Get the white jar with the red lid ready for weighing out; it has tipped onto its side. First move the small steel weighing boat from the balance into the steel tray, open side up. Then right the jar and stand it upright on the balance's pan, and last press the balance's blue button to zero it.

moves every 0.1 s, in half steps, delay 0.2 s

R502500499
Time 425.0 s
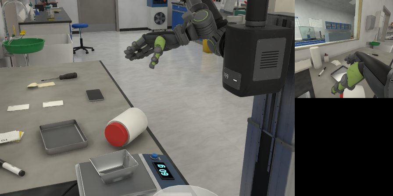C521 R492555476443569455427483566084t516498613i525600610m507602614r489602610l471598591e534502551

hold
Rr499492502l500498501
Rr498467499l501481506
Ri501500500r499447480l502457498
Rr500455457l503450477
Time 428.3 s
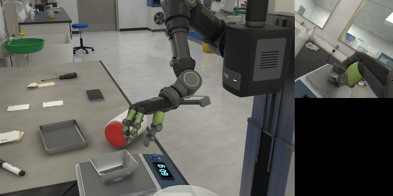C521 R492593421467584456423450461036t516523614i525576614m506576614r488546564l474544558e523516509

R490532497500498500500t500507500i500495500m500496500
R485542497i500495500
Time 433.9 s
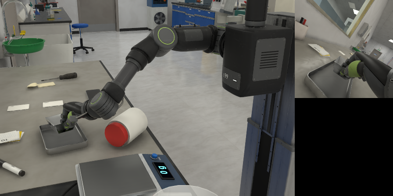C521 R428617488456588519446457572000t515545612i523559612m507557615r488547555l474545551e510550510

hold
Rt511540474i499481492m497475483r500501499
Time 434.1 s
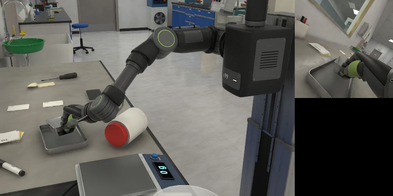C521 R428618488456588519446457572000t515545612i523559612m507557615r488547555l474545551e510550510

hold
R502500499
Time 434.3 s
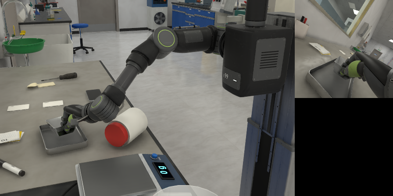C521 R428618488456588519446457572000t515545612i523559612m507557615r488547555l474545551e510550510

R502504499
R502510499
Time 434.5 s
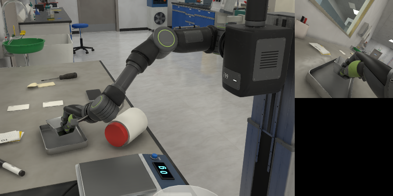C521 R428618488456588519446457572000t515545612i524559612m507556615r488548555l474545551e510550510

R502510499
R503510500
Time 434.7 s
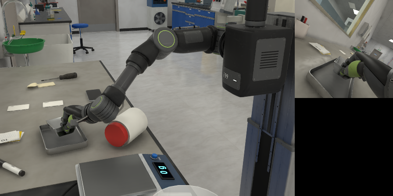C521 R428619488456588519446457572000t515545612i524559612m507556615r488548555l474545551e510551509

R503510500
R503510500
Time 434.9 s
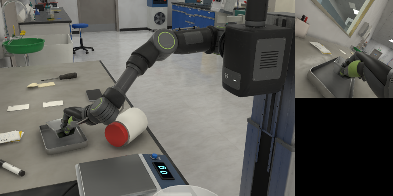C521 R427620488456588519446457572000t515545612i524559612m507556615r488548555l474545551e510552509

R502510499
R502510499
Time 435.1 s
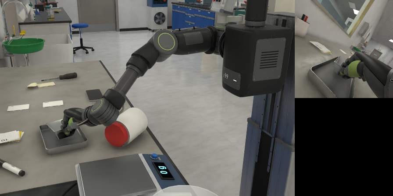C521 R428622488456588519446457572000t515545612i524559612m507556615r488548555l474545551e510553509

R502510499
R504510499
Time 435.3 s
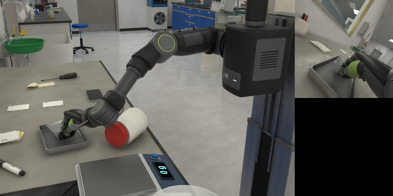C521 R427623488456588519446457572000t515545612i524559612m507556615r488548555l474545551e510554509

R503510500
R502510499
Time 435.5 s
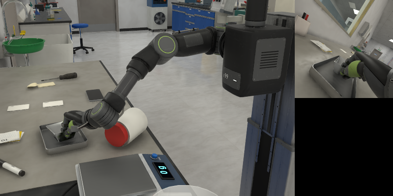C521 R428624488456588519446457572000t515545612i524559612m507556615r488548555l474545551e510555508

R502510499
R503512500
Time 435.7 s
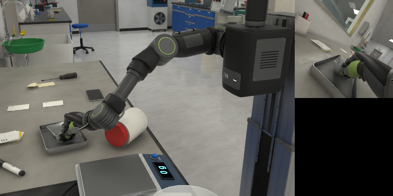C521 R427625488456588519446457572000t515545612i524558612m507556615r488548555l474545551e511556508

R502498499
hold
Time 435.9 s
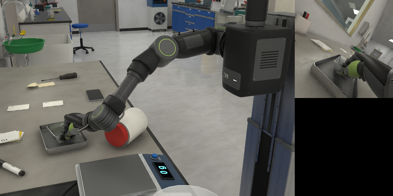C521 R427626488455587519446457572000t515545612i524558612m507556615r488548555l474545551e511557508

hold
R501498502
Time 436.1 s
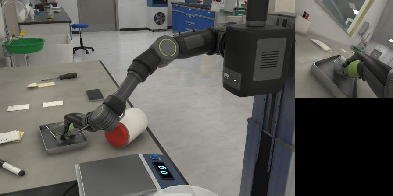C521 R427625488456588519446457572000t515545612i524558612m507556615r488548555l474545551e511557508

hold
R503498500
Rt509534481i498486494m498479487
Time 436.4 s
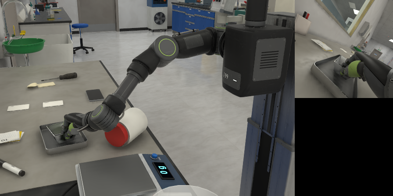C521 R427625488456588519446457572000t515545612i524558612m507556615r488548555l474545551e511557508

Rt503514495i500494498m499491496
R503496500t500499500i501500500m500501500
Ri502501500
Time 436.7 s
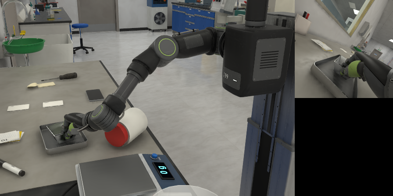C521 R427625488456588519446457572000t515545612i522558612m506556615r488548555l474545551e511557508

Rt499499500i500502501m500502500
Rt500499500m500502500
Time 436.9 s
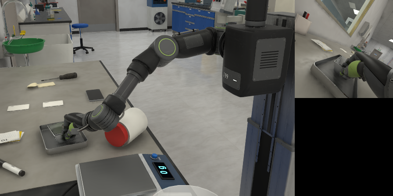C521 R428625488456588519446457572000t515543613i524559612m506557615r488548555l474545551e511557508

Rt500496500i500505501m500506499r500500501l500500501
Rt501488500i501510502m500513499r500499503l500500502
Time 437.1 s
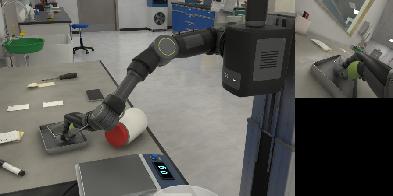C521 R428625488456588519446457572002t515542613i524561612m507559615r488548555l474545551e511556508

R502496499t501489500i501508501m500511499r500498504l500499503
R503484498i501505501m500507500r500499505l500499505
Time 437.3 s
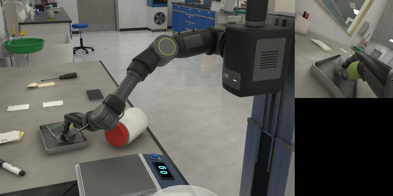C521 R428625488456588519446457572006t515540613i524563613m507561614r488548555l474545551e511556508

R506466495r500500503l500500503
R508444494r500500502l500500503
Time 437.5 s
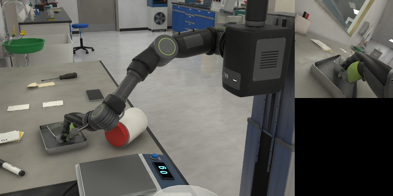C521 R428625488456588519446457572021t516532613i525569613m507570614r488546558l474545553e511556508

R509424493i501500500r500500503l500499502
R522408493504494499500r500500503l500499502
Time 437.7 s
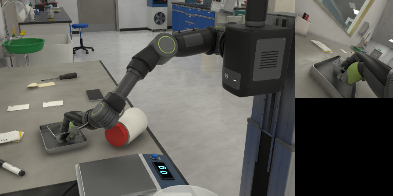C521 R428621487456588519446457572024t516531613i525570614m507570614r488547560l474545556e510551509

R539402498509490498500
R570416499512486496500
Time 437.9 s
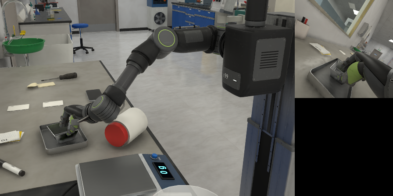C521 R429613486456588519445457572024t516530613i525570614m507571614r488546562l474544557e510544511

R597438500515484496500
R616464498516482495500
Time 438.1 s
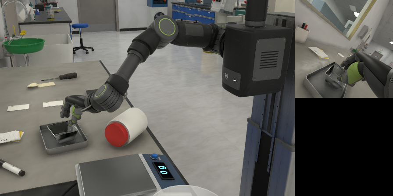C521 R433604486455587520442455568024t516530613i526570614m507571614r488546563l474544558e511534514

R623480498516482495500
R626492498518484494500
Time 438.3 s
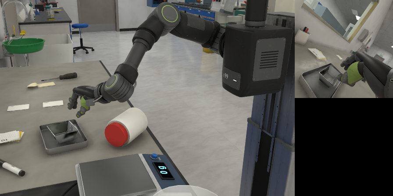C521 R443599486455587521438453562024t516530613i526570614m507571614r488547563l474544558e514525517

R623498498516484495500
R616502498516486495500
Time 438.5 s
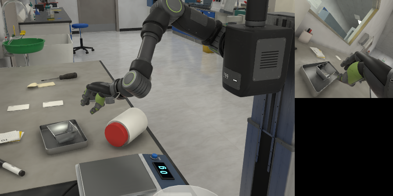C521 R455597486455586523433450555024t516530613i526570614m507571614r488547563l474544558e517520518

R607506500513486495500
R591508500510490497500
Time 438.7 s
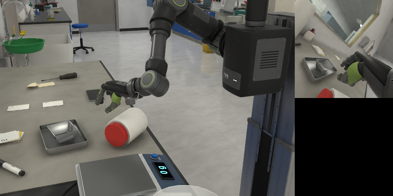C521 R467597486455586525429449549024t516530613i526570614m507571614r488547563l474544558e519517517

R578510500506494498500
R561514500503498498500
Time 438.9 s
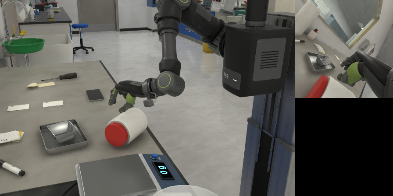C521 R477597487455585526427448543024t516530613i526570614m507571614r488547563l474544558e521515516

R547518501503498498500
R526514500
